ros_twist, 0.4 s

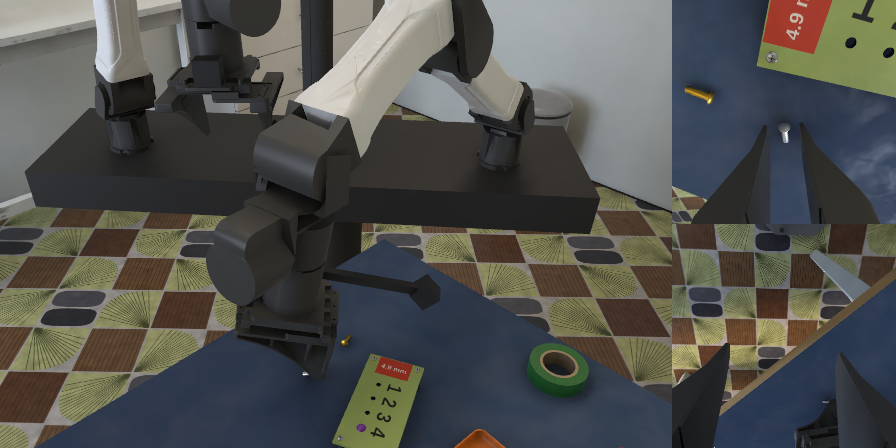R 258 -68 196, 2 4 -100, 0 100 4, 75. L 478 57 21, 1 -16 -99, 100 7 0, 22. Camera 940 111 525, -82 -7 -57, -8 100 0

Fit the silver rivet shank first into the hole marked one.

right_twist: {linear: {x: 0.000, y: 0.000, z: 0.000}, angular: {x: 0.00, y: 0.00, z: 0.00}}
right_gripper: {position: 0.075}
left_twist: {linear: {x: 0.008, y: 0.002, z: -0.019}, angular: {x: 0.00, y: -0.01, z: -0.01}}
left_gripper: {position: 0.022}
